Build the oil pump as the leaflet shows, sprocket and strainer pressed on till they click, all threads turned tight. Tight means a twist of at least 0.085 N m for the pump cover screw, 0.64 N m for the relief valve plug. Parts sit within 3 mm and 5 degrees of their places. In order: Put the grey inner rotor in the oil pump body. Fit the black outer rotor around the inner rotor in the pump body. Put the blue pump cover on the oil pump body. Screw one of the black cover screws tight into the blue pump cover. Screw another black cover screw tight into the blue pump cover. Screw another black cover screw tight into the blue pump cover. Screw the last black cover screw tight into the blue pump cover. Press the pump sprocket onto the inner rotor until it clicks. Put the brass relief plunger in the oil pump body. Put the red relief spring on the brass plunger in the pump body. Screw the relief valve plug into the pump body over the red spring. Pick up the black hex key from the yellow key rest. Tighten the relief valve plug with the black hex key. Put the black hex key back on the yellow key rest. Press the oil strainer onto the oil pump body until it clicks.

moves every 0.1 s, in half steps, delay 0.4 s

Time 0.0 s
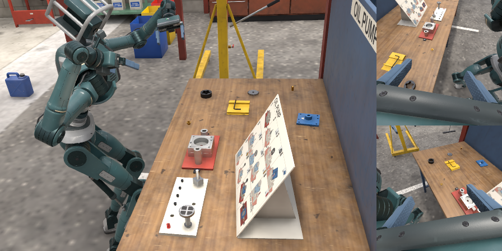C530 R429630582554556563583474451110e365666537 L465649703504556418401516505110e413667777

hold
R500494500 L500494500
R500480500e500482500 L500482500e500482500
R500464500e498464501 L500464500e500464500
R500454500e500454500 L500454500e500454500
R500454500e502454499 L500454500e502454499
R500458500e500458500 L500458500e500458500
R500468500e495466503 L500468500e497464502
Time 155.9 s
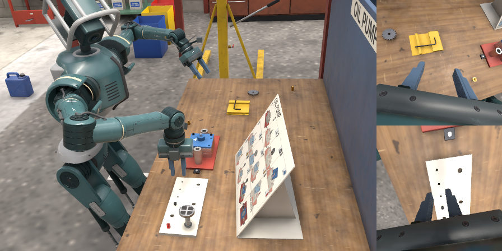C530 R473702513501600500600499499028e413630470 L502680668553577463443500418060e413642732

R496520476498468501500
R499514488500486500500
hold
hold
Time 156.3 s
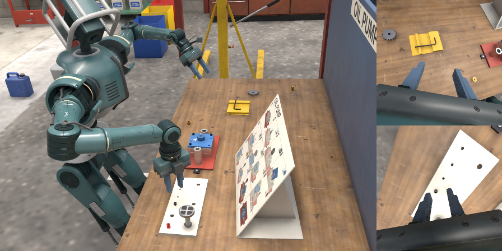C530 R471705498501600500580499559032e404634466 L502680668553577463443500418060e413642732

hold
hold
R500520503500500500494
R500538503500500500492
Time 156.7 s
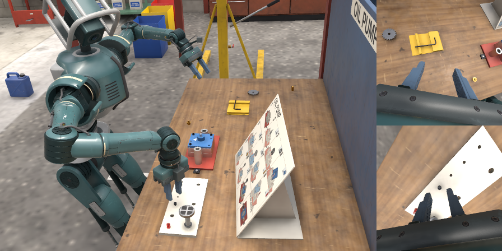C530 R470707495500600500571500571032e402635466 L502680668553577463443500418060e413642732

R500540500
R500534500
R500518500
hold
hold
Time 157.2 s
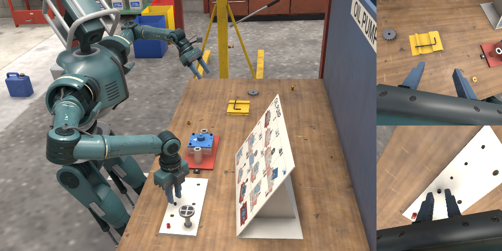C530 R470713495500600500571500571024e404636466 L502680668553577463443500418060e413642732

R502500499502500499476
hold
R500500500
hold
hold
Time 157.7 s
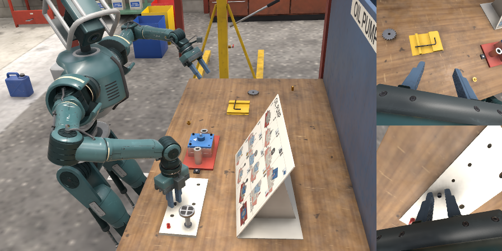C530 R470716495500600500571500571024e405637466 L502680668553577463443500418060e413642732

hold
hold
hold
R501480502
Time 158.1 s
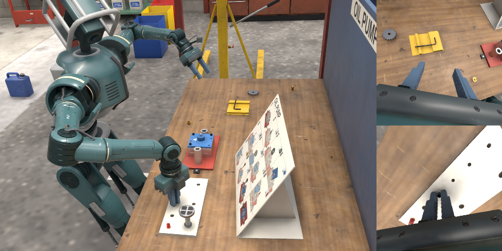C530 R470716495501600501571499571009e404637466 L502680668553577463443500418060e413642732

R503460508500496500500
R516452533500480500500
R528456561500464500500
R535464578498454501500
R539472587500450500500
R541478591500448500500e577474537
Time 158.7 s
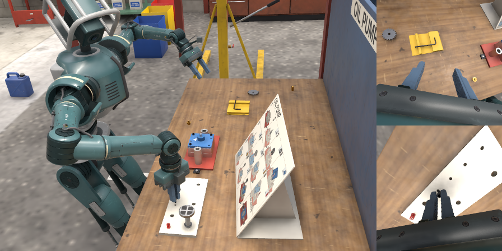C530 R471710497501600501569499573009e404636466 L502680668553577463443500418060e413642732

R541478591500448500500e577474544
R543476592500446500500e575480548
R540478589501448502500e570484551
R541480591501448502500
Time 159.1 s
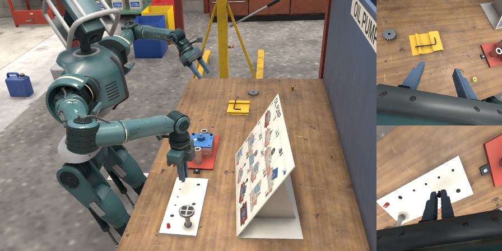C530 R479703515501600500539500592009e416632471 L502680668553577464443500418060e413642732

R543478592502446499500
R541480591502446499500
R540482589500448500500
R539494583500452500500
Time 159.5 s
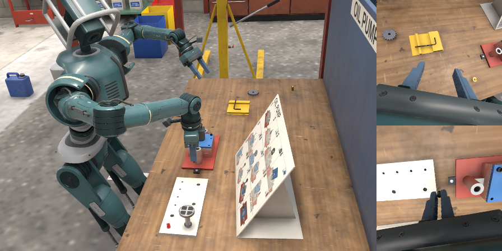C530 R488698535500600500499500600009e434627481 L502680668553577464443500418060e413642732

R531508569500460500500
R518522539500476500500e522506536
R506530513
R502522499
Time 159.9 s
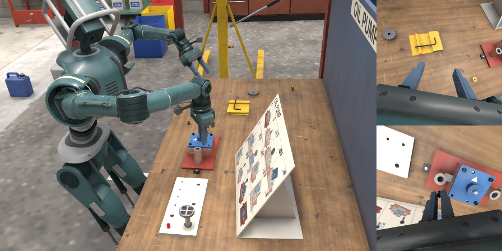C530 R497694555500600500459500591009e448626496 L502680668553577464443500418060e413642732

hold
R499500498
hold
hold
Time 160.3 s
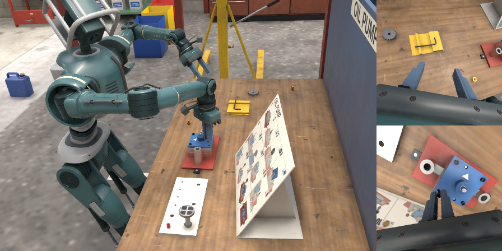C530 R500699563499600500446499584009e454628505 L502680668553577463443500418060e413642732

R502504499502500499500
R503508498
R502508499
R501508502
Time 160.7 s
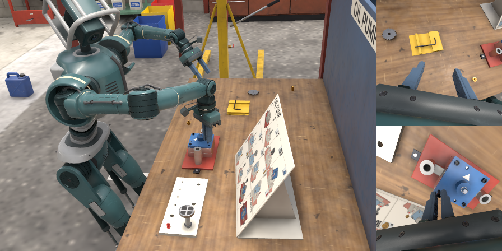C530 R500699563499600500446500584009e454629505 L502680668553577463443500418060e413642732

R501508502
R500506500
R500508500
R500510500
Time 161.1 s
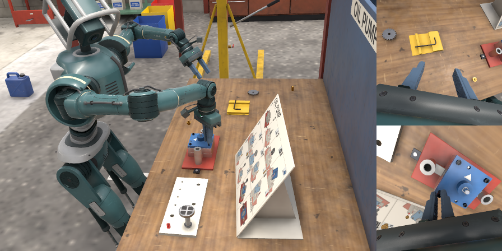C530 R500701562500600501446499584009e454629504 L502680668553577463443500418060e413642732

R500510500
R500508500
hold
hold
